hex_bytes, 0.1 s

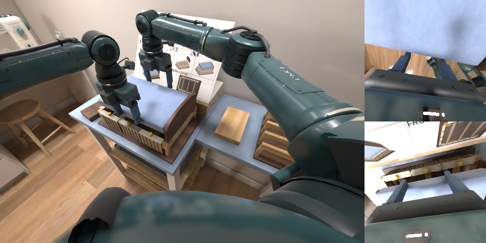R -95 325 519, 3 100 3, 87 -1 -49, 94. L -176 331 333, 2 100 -1, 87 -2 -49, 70. Base. Head -24 47. Camera 466, 0 73 68, 100 0 0

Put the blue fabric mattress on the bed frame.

80A80183780080080025381180983181E7FB8075DD800800800800800
